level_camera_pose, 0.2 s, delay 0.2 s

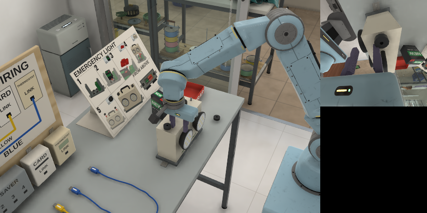R 14 761 822, 0 100 -1, -86 1 51, 36. Camera 928, -3 64 77, 100 4 0
R503690455500600499414501551036

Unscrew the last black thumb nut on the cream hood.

R498690459499600499414500551036
